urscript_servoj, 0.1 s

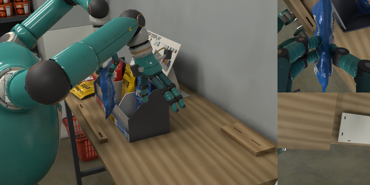R joints 89 109 -55 120 101 -94 114, 379 -419 257, 24 -14 -96, 17 -97 19, 126, tips 0 -86 139, 12 85 140, -12 85 140. L joints 131 42 -84 106 -60 82 54, 342 -19 240, 3 1 -100, 82 -58 2, 5, tips 0 11 146, 12 -11 147, -12 -13 147. Torso joints 473. Base. Camera 0 -1310 672, 31 88 -36, 93 -36 -7
servoj([1.5579, 1.8960, -0.9673, 2.0864, 1.7685, -1.6374, 1.9902]) # right
rq_move(0) # right
set_thumb([0.000, -0.086, 0.139]) # right
set_index([0.012, 0.085, 0.140]) # right
set_middle([-0.012, 0.085, 0.140]) # right
servoj([2.2807, 0.7266, -1.4710, 1.8543, -1.0396, 1.4384, 0.9423]) # left
rq_move(244) # left
set_thumb([0.000, 0.011, 0.146]) # left
set_index([0.012, -0.011, 0.147]) # left
set_middle([-0.012, -0.013, 0.147]) # left
set_torso([0.473])
set_base([0.000, 0.000, 0.0000])

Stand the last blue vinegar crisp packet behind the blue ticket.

servoj([2.2632, 0.7332, -1.4784, 1.8184, -1.0526, 1.4519, 0.8998]) # left
rq_move(252) # left
set_thumb([0.000, 0.008, 0.145]) # left
set_index([0.012, -0.009, 0.146]) # left
set_middle([-0.012, -0.010, 0.147]) # left
set_base([0.000, 0.000, 0.0001])
